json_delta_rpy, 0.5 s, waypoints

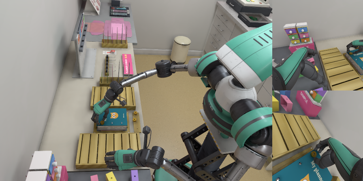R 620 -202 39, 0 -1 -100, 89 45 0, 23, tips 13 32 123, 25 71 126, 4 69 124, -10 41 62, -22 40 57. L 548 114 170, 0 -56 -83, -100 0 -1, 96, tips 15 12 123, 21 -106 124, 4 -106 125, -13 -107 122, -28 -104 102. Base. Camera 640 632 1001, -18 -73 -65, -98 16 9

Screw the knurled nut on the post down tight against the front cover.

{"right": {"position": {"x": 0.1, "y": -0.2, "z": -2.0}, "rotation": {"roll": 0.4, "pitch": 0.4, "yaw": 42.6}, "grip": 0.31, "thumb": {"thumb_x": 2.4, "thumb_y": -9.1, "thumb_z": 1.6}, "index": {"index_x": -1.7, "index_y": -2.7, "index_z": -1.5}, "middle": {"middle_x": 1.0, "middle_y": 0.0, "middle_z": 0.0}, "ring": {"ring_x": 0.0, "ring_y": 0.2, "ring_z": 2.5}, "little": {"little_x": 0.3, "little_y": 0.0, "little_z": 1.8}}, "left": {"position": {"x": -0.7, "y": -0.1, "z": 0.5}}, "base": {"forward": -0.2, "left": 0.1, "turn_left": 0.0}}
